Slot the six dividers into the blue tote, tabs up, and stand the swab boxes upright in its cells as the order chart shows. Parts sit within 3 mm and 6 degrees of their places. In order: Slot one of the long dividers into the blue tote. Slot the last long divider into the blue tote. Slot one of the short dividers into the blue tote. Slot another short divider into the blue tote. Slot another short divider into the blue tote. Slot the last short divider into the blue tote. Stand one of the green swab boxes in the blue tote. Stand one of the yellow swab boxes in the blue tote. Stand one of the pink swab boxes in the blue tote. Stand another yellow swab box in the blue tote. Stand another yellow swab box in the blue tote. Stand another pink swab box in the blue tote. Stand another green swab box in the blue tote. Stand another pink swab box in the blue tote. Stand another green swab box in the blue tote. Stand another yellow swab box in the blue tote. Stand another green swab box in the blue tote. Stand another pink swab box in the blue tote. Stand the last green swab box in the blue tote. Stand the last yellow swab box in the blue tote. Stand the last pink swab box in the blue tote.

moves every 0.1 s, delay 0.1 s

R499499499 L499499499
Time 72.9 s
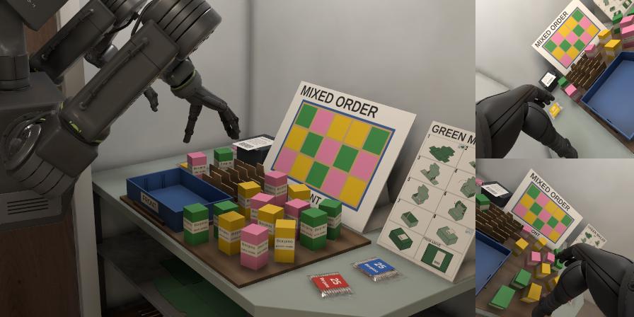C519 R482608588500600500591500541081t513490603i518589604m503590605r489590602l476588586e476537508 L431617676500600500409500459081t513510603i518411604m503411605r489410602l476412586e434540610

B500496500
B499487500
B498473500
B497460499
B497448499
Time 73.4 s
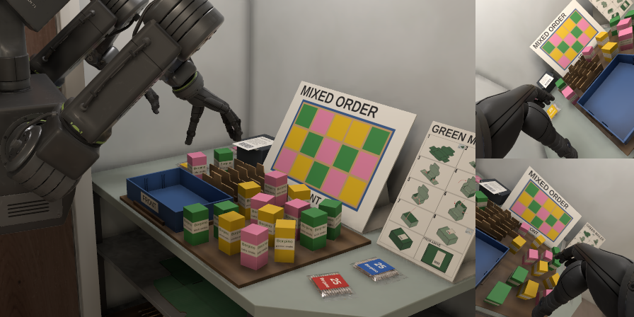C519 R486607577500600499591500541081t513490603i518589604m503590605r489590602l476588586e479537499 L435617665500600500409500460081t513510603i518411604m503411605r489410602l476412586e438540600

B496440499
B496435500
B496434499
B496435499
R499500500 B496439499
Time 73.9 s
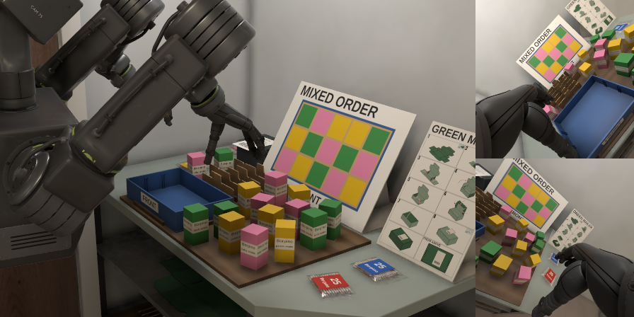C519 R498607545500600500591500541081t513490603i518589604m503590605r489590602l476588586e490537469 L447617633500600500408500460081t513510603i518411604m503411605r489410602l476412586e449540570

B496447500
B497457500
B498469499
B499483499
hold
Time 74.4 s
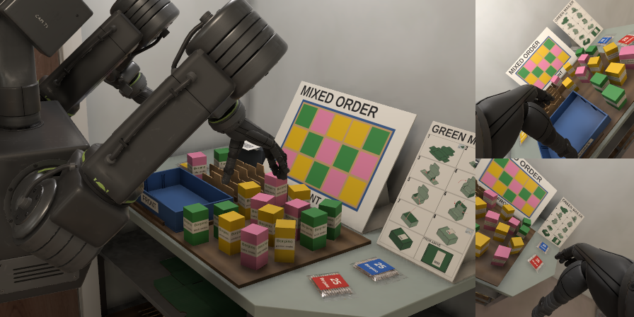C519 R505608528500600500591500540081t513490603i518589604m503590605r489590602l476588586e497537450 L454617617500600500408500460081t513510603i518411604m503411605r489410602l476412586e456540551

hold
hold
hold
hold
hold
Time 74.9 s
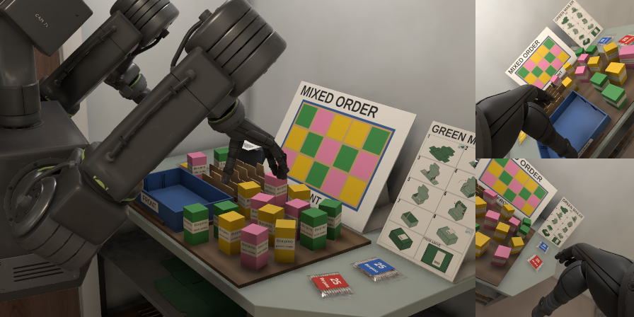C519 R504608530500600500591500540081t513490603i518589604m503590605r489590602l476588586e497537450 L453617618500600500408500460081t513510603i518411604m503411605r489410602l476412586e456540551

hold
hold
hold
R499496499e501497500 L499496499e501497500
R499490499e501491500 L499490499e501491500
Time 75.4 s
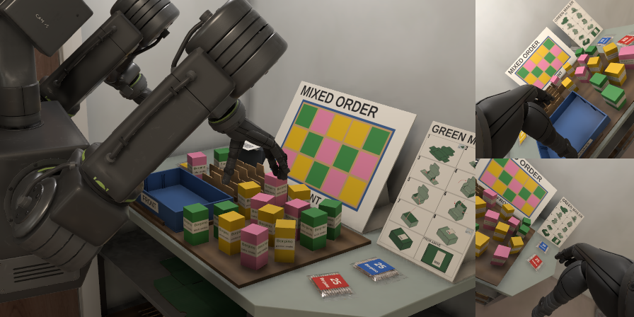C519 R504607530500600500591500540081t513490603i518589604m503590605r489590602l476588586e497537450 L453617618500600500408500460081t513510603i518411604m503411605r489410602l476412586e456539551

R499482499e501483500 L499482499e501483500
R499475499e500477500 L499475499e500477499
R499468499e500474499 L499468499e500473497
R499467499e500473499 L499467499e500472497
R500469499e500473499 L500468499e500473498
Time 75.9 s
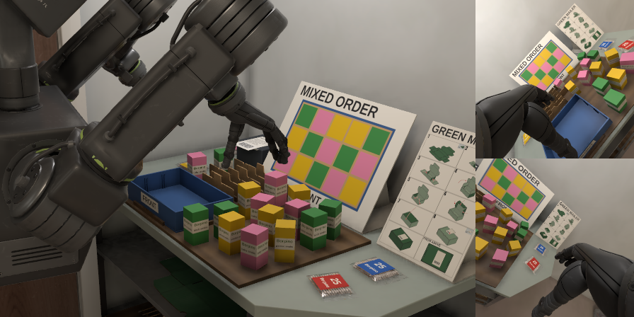C519 R504597530500600500591500540081t513490603i518589604m503590605r489590602l476588586e497528449 L453607618500600500408500460081t513510603i518411604m503411605r489410602l476412586e456530550

R500472499e500474500 L500471499e500474500
R500473499e501474500 L500473499e501474500
R499473499e501474500 L499473499e501474500
R499472499e501474500 L499473499e501474500
R499473499e501474500 L499473499e501474500
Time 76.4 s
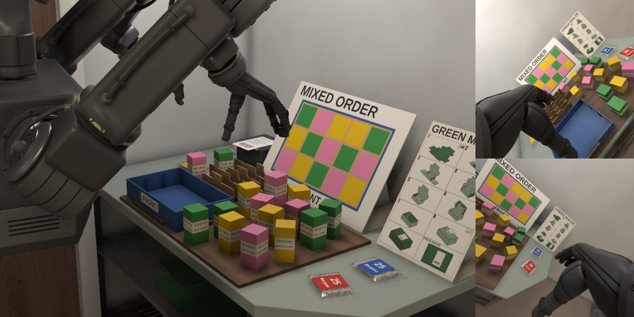C519 R504584530500600500591500540081t513490603i518589604m503590605r489590602l476588586e496517449 L453594618500600500408500460081t513510603i518411604m503411605r489410602l476412586e456519550

R499473499e501474501 L499473499e501474501
R499474499e501473501 L499473499e501474501
R499473499e501473501 L499473499e501473501
R499472499e501473500 L499472499e500473500
R499473499e501474501 L499473499e501474501
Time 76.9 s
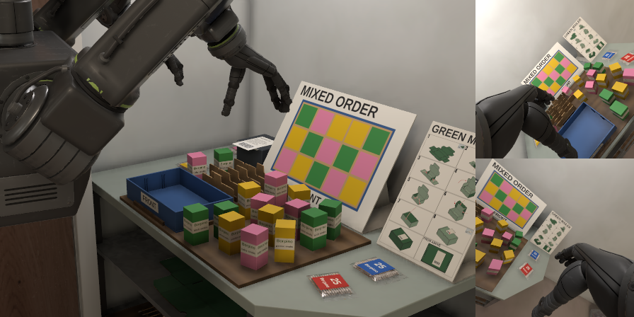C519 R504573530500600500591500540081t513490603i518589604m503590605r489590602l476588586e497505449 L453583618500600500408500460081t513510603i518411604m503411605r489410602l476412586e456508550

R499478499e502475502 L499478499e502475503
R499486499e502482503 L499485499e502483503
hold
hold
hold
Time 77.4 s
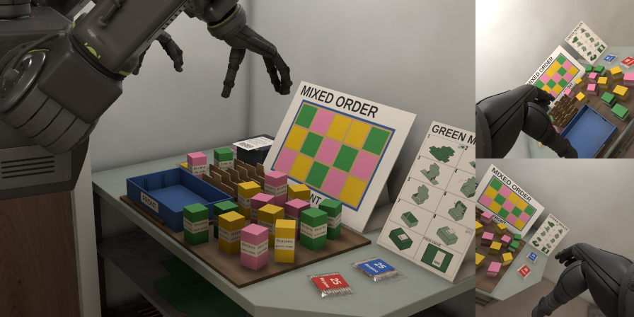C519 R504569530500600500591500540081t513490603i518589604m503590605r489590602l476588586e497498450 L453578618500600500408500460081t513510603i518411604m503411605r489410602l476412586e456501551

hold
hold
L498499499500499500500
L495501502500497501500
L489503505500494502500e507508503
L483505508500490504500e511514505
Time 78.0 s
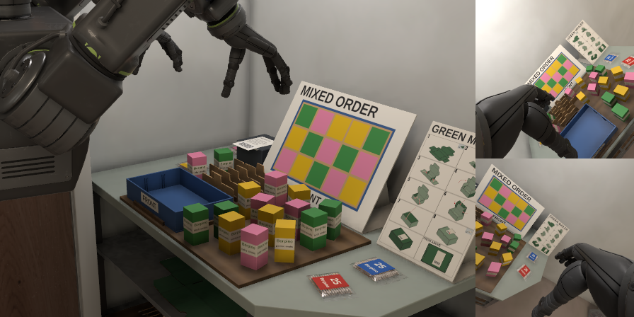C519 R504569530500600500591500540081t513490603i518589604m503590605r489590602l476588586e497498450 L452579618499600500410499457081t513510603i518411604m503411605r489410602l476412586e456502552

L476506511500486505500e516521506
L470506514501482507500e519526508
L464505516502479508500e522532509
L460503518504476509500e523538510
L456500519507474510500e525546509
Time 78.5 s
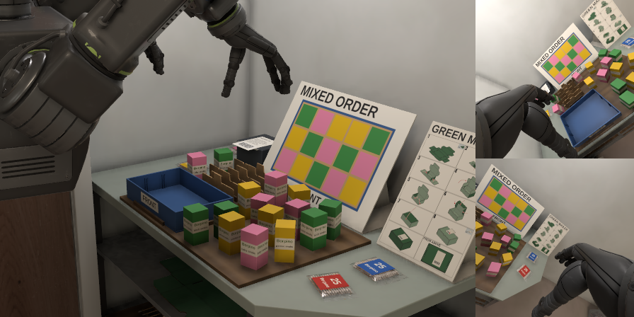C519 R504569530500600500591500540081t513490603i518589604m503590605r489590602l476588586e497498450 L439581625490599500424492436081t513510603i518411604m503411605r489410602l476412586e464512555

L454494520510472511500e525554509
L454487519513471512500e524560507
L457480518516472512500e522566506
L463472516520474512500e518573504
L472465515524477511500e514580502
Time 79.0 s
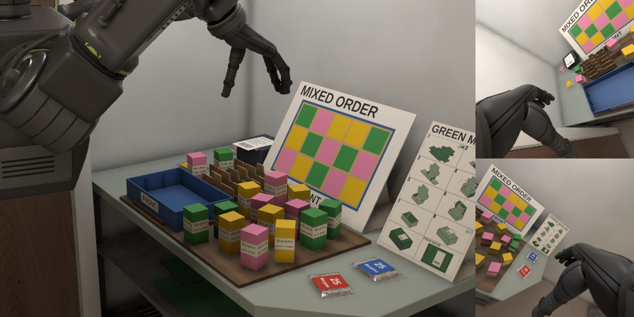C519 R504569530500600500591500540081t513490603i518589604m503590605r489590602l476588586e497498450 L420574634471595512459499409081t513510603i518411604m503411605r489410602l476412586e473536559

L484459512528481511500e508586498
L499456508531486510500e501590494
L517456503532492509500e493592489
L534461498533499508500e484594484
L549470493531506507500e474594483
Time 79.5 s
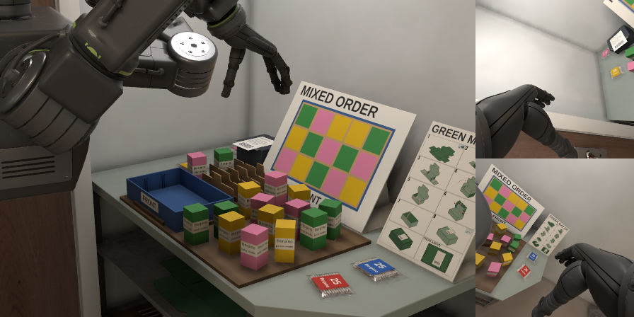C519 R504569530500600500591500540081t513490603i518589604m503590605r489590602l476588586e497498450 L423556638456577545472535411081t513510603i518411604m503410605r489410602l476412586e473571557

L560484490528513506500e463593482
L566501488524518506500e451590483
L567520487519522506500e440586484
L566538484513526506500e429580484
R499499499 L563554479507529506500e420571484
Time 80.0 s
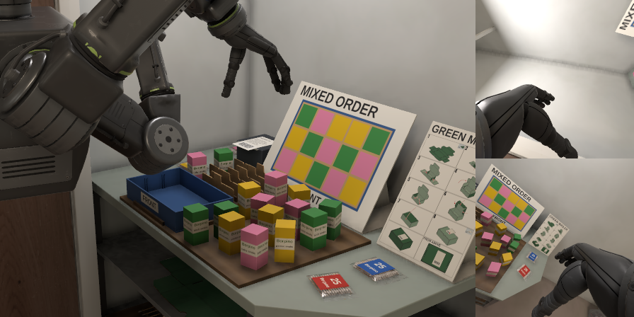C519 R504569530500600500591500540081t513490603i518589604m503590605r489590602l476588586e497498450 L450560634467556576447556436081t513510603i518411604m503410605r489410602l476412586e453608550

L559568472501531506500e413560483
L553581463495531506500e408550482
L545591454489531506500e406538481
L535598444483531506500e405527480
L523602435478529506500e406516480
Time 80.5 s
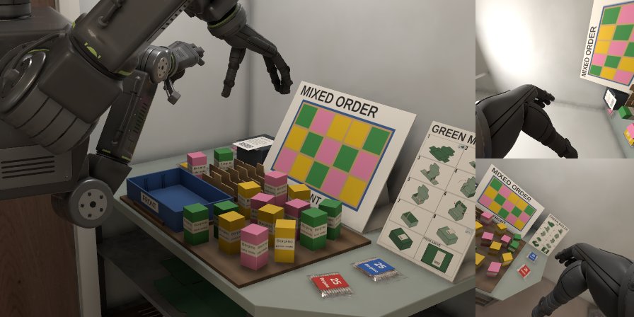C519 R504569530500600500591500540081t513490603i518589604m503590605r489590602l476588586e497498450 L471595617495562578420544460081t513510603i518411604m503410605r489410602l476412586e416628542

L510603428474527506500e409506480
L497600422471523507500e413497481
L485593418469520508500e419489483
L475584417468517508500e425483485
L467574418468513509500e432479487
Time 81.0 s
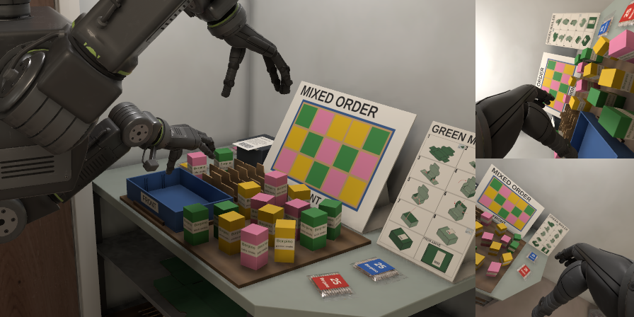C519 R504569530500600500591500540081t513490603i518589604m503590605r489590602l476588586e497498450 L470631587507585551407524473081t513510603i518411604m503410605r489410602l476412586e381627534

L462564421469510509500e440477489
L459553426471507509500e448475491
L460543432473505509500e455476493
L462533440476504508500e463477494
L466524450480503508500e470480496
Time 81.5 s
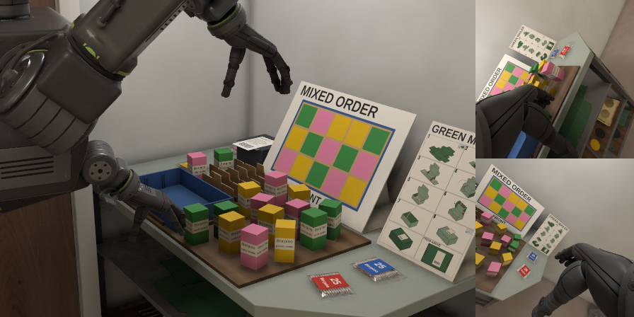C519 R504569530500600500591500540081t513490603i518589604m503590605r489590602l476588586e497499450 L454654556499599514403502478081t513510603i518411604m503410605r489410602l476412586e359617530

L472517460484502506500e477483497
L479511471488501505500e484487499
L486507482492500503500e490492500
L492503491
hold
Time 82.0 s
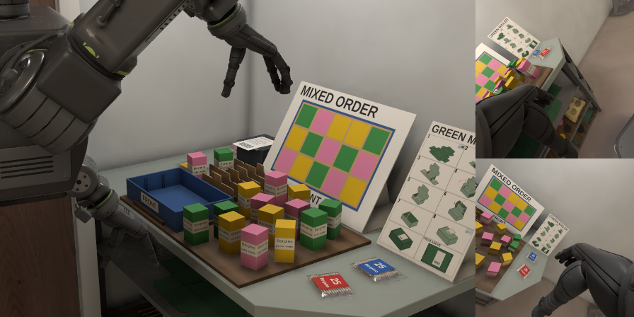C519 R504569530500600500591500540081t513490603i518589604m503590605r489590602l476588586e497499450 L445659544493600497402492480081t513510603i518411604m503410605r489410602l476412586e352612529

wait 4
L499499499
hold
hold
B501502503
B505508512
B510517525
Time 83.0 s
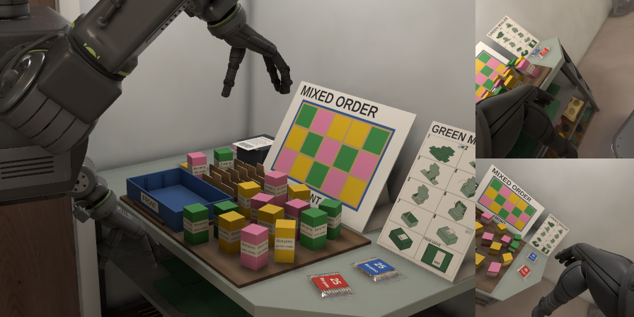C519 R503568532500600500591500542081t513490603i518589604m503590605r489590602l476588586e498499452 L444659546493600497403492478081t513510603i518411604m503410605r489410602l476412586e351612529

B515527539
B518536552
B522543563
B524549571
B526553576
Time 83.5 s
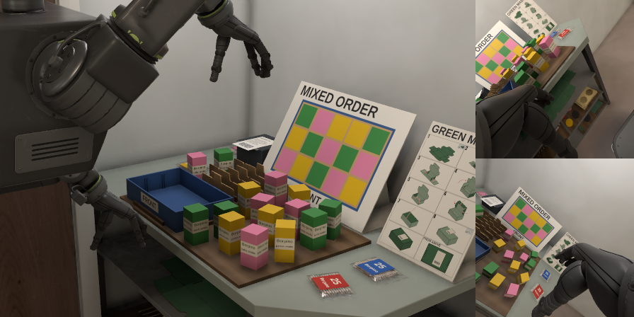C519 R493569571500600500581500558081t513490603i518589604m503590605r489590602l476588586e502499491 L432659573493600496408492460081t513510603i518411604m503410605r489410602l476412586e344612539

B527555579
B527555580
B526554578
B525551573
B523546566
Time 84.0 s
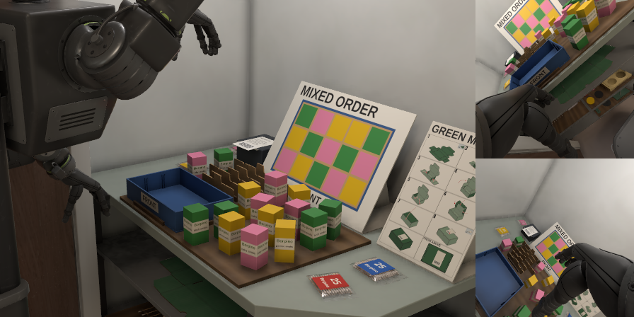C519 R462569627500600499561500580081t513490603i518589604m503590605r489590602l476588586e496498548 L403659610495600493424492435081t513510603i518411604m503410605r489410602l476412586e330611551

B520539557
B516531546
B512522533
B507513518
hold
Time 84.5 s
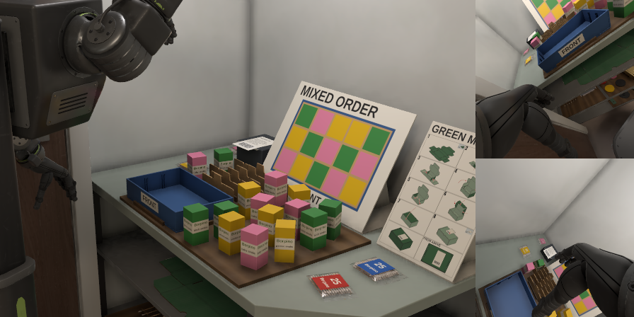C519 R444569646500600499550500586081t513490603i518589604m503590605r489590602l476588586e486498577 L388659623496600493433492426081t513510603i518411604m503410605r489410602l476412586e322611555

hold
hold
hold
hold
hold
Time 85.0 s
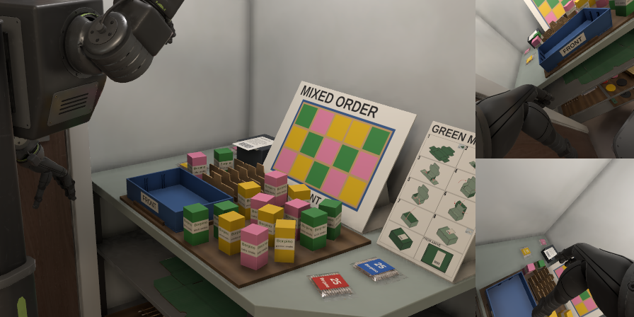C519 R445569646500600500550500586081t513490603i518589604m503590605r489590602l476588586e486499577 L388659622496600493433492426081t513510603i518411604m503410605r489410602l476412586e322612556

Rr500499500
Ri501500500r500485501l500495502
Ri502500500m501500500r500459492l503472506
Rm502500500r502447467l506450491
Rr502463457l506452467
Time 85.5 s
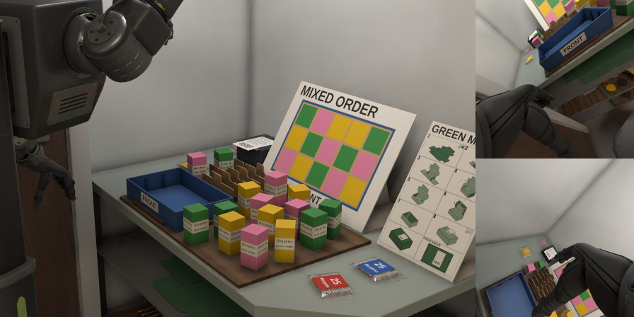C519 R445569646500600500550500586081t513490603i519589604m504590605r490548593l480559591e486499577 L388659622496600493433492426081t513510603i518411604m503410605r489410602l476412586e322612556

Rr501485464l502473462
Rr501498483l501495474
Rl500501492
R501500499t500502501i500495501m500498500r500500498l501501496
R506505501500501500500t500507501i500490501m500492500
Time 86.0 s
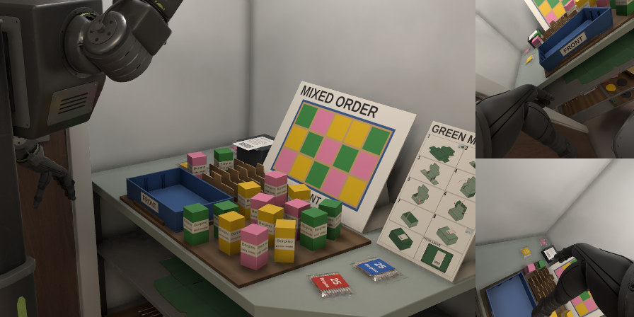C519 R445569646500600500550500586081t513491604i520586605m505588605r492533556l482532551e486499577 L388659622496600493433492426081t513510603i518411604m503410605r489410602l476412586e322612556

R514513504501503501500t500511501i500486501m500488500
R523522509501505501500t500512501i500488500m500488500
R532530512502506501500t500512500i500489500m500488500
R537534515502507501500t500512500i500489500m500488500
R539537515502507502500t500511500i500489500m500488500e516521508
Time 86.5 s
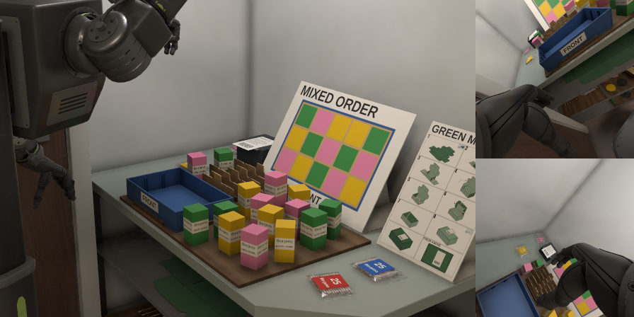C519 R454578650499600501556500583050t513507605i520568606m505571605r491533556l482533550e490504579 L388659622496600493433492426081t513510603i518411604m503410605r489410602l476412586e322612556

R539537515502507502500t500511500i500488500m500488500
R539537515502507502500t500510500i500488500m500488500
R539536515502507501500t500510500i500494500m500489500e518530508
R539537515502508501500t500509500i500496500m500495500e521537507
R539537516502508501500t500504500m500497500e523542506
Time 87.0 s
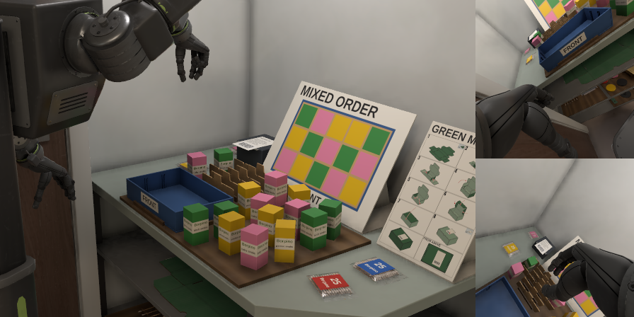C519 R471593657496600503564500577019t513522605i520554606m505554605r491533556l482533550e498515582 L388659622496600493433492426081t513510603i518411604m503410605r489410602l476412586e322612556

R539537516502508501500t500501499i500498499e523545504
R540537516502508501500t500508497i500495498m500495498r500501498l500500499e518541504
R540537515502508501500t500502500i500499500m500499500r500501500e515540503
R539537515503508501500i500501501e513541503
R539537515503507502500r500500501
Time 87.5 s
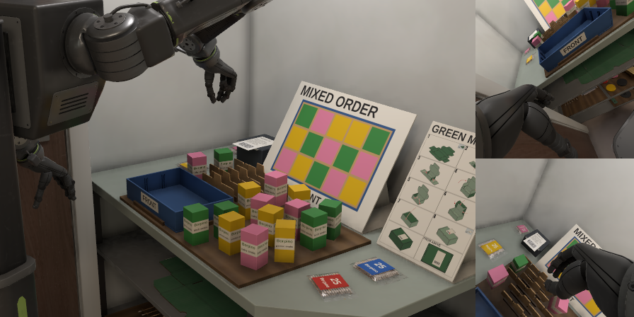C519 R487609664494600506572500569013t513527604i520552605m505552605r491534555l482533550e505533584 L388659622496600493433492426081t513510603i518411604m503410605r489410602l476412586e322612556

R539537515503507502500i500501500
R540537516502507501500l500500501
R539537516502508501500
R538536516502508501500
R534536514502507501500e497536508
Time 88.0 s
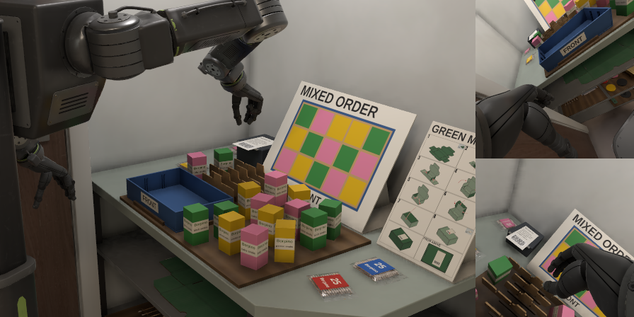C519 R504625671493599509579500561014t513526605i520553605m505552605r491534556l482532550e507547587 L388659622496600493433492426081t513510603i518411604m503410605r489410602l476412586e322611556

R530535512502506501500e495536507
R521535508e494533506
R512534505e492528507
R503533502501501500500e491524508
R500533500
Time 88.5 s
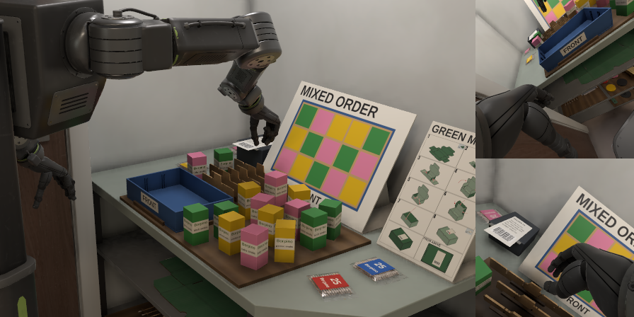C519 R512640674492599511582500557014t513526605i520553605m505552605r491534556l482533550e504560590 L388659622496600493433492426081t513510603i518411604m503410605r489410602l476412586e322611556

R499530500
R499526500
R500517499
R499508499
hold
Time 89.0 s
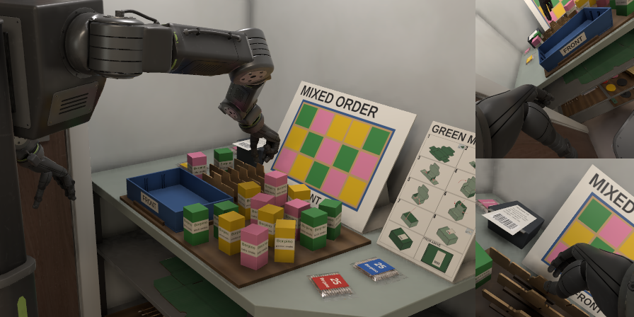C519 R512650674492599511582500557014t513526605i520553605m505552605r491534556l482533550e501567591 L388659622496600493433492426081t513510603i518411604m503410605r489410602l476412586e322612556

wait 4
R499498499
hold
hold
hold
R499504500
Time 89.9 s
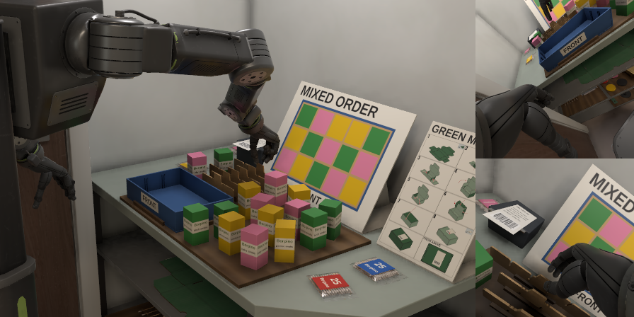C519 R512649674492599511582500557014t513526605i520553605m505552605r491534556l482533550e501567591 L388659622496600493433492426081t513510603i518411604m503410605r489410602l476412586e322612556

R499508501
R499512501
R499512501
hold
R499504499
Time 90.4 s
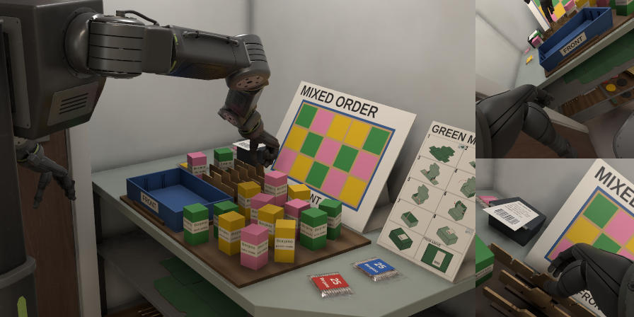C519 R512654675492599511582500557014t513526605i520553605m505552605r491534556l482533550e500570592 L388659622496600493433492426081t513510603i518411604m503410605r489410602l476412586e322612556

hold
hold
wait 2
Rt500506500i500495500m500495500
hold
Ri500495500m500494500
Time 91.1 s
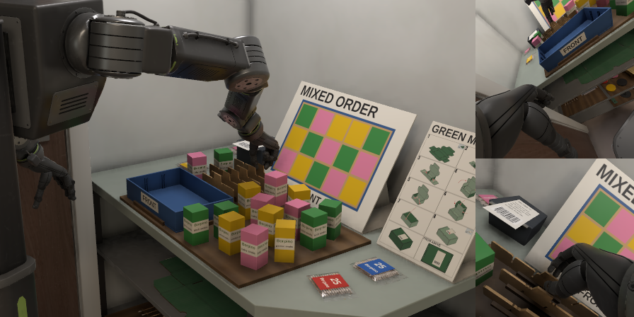C519 R512654675492599511582500557009t513528605i520550605m505550606r491534556l482533550e499570592 L388659622496600493433492426081t513510603i518411604m503410605r489410602l476412586e322612556

Rt500505500i500495500m500494500
Rt500505500i500495500m500494500
Rt500505500i500495500
Rt500505498i499498499m500498498r500500499l501500499
Rt501510496i499497498m500496497r500500497l501500498
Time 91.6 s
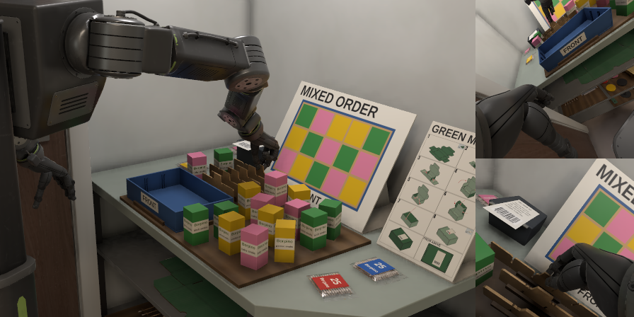C519 R512654675492599511582500557000t513532606i520545606m505544607r491534556l482533550e500570592 L388659622496600493433492426081t513510603i518411604m503410605r489410602l476412586e322612556

Rt501513494i498495497m499494496
Ri499497498l501500498
R499495500t502516495i499495498m499492497r500500498l501500498
R499489500t502516495m500493497r500500498
R500476500r500500498l500500498e506482499
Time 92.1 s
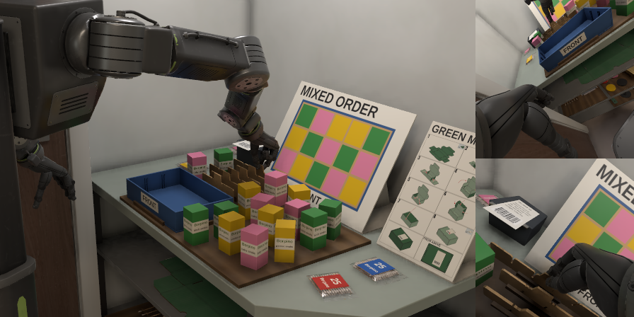C519 R512653675492599511582500557000t512532605i519542606m505543606r492534552l483533547e500570592 L388659622496600493433492426081t513510603i518411604m503410605r489410602l476412586e322612556

R500461500
R498447499501500499500r500500498l500500498
R495438496
R483445488501499499500e517461485
R468463476501499499500r500501498l500501499e514468484
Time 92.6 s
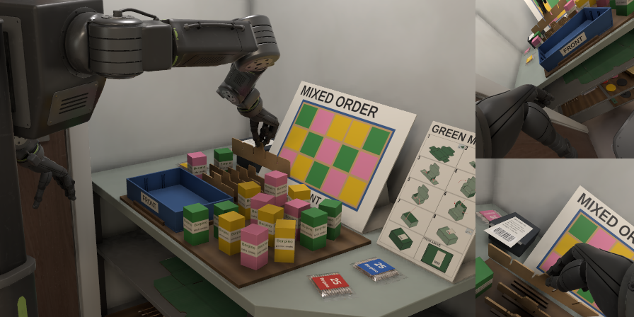C519 R510633674493599513582498557000t512532605i519542606m506543606r492534550l482533545e506556588 L388659622496600493433492426081t513510603i518411604m503410605r489410602l476412586e322612556

R453483466502500499500e511480486
R445495460e508489489
R441500458502500500500
R441500458
R441501457501500499500r500501499l500501499e498501503
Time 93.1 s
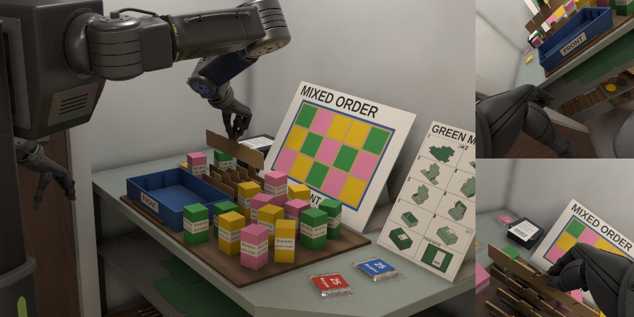C519 R487629658494599516582496557000t512532605i519542606m506543606r492535548l482534544e509551583 L388659622496600493433492426081t513510603i518411604m503410605r489410602l476412586e322612556

R441502458501500499500e495502508
R444506460501500499500e487498517 Le500499500
R450512464501500500500e483502521
R462520472e484509520
R478525483
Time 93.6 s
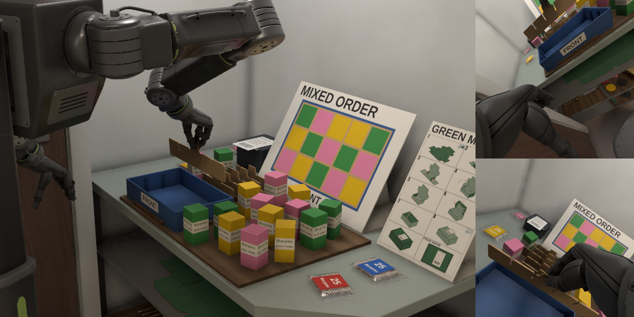C519 R468632644496598518582494557000t512532605i519542606m506543606r492535548l482535543e505551589 L388659622496600493433492426081t513510603i518411604m503410605r489410602l476412586e322611556

R490524492500500500500
R497516497
hold
hold
Ri500497498r500501499l500501500
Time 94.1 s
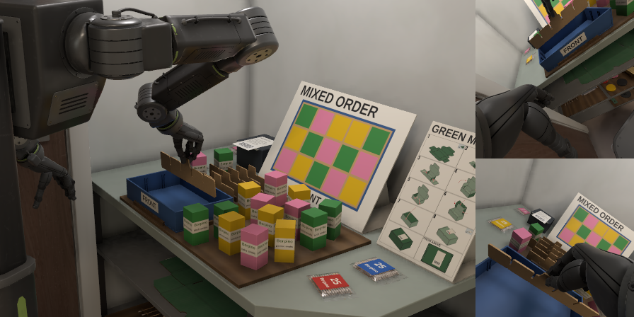C519 R465639642496598517582494556000t512533605i519542606m506543606r492535548l482535543e503556591 L388659622496600493433492426081t513510603i518411604m503410605r489410602l476412586e322612556

hold
hold
R501500500499501502500
R501500500498502504500
R502501501497503506500
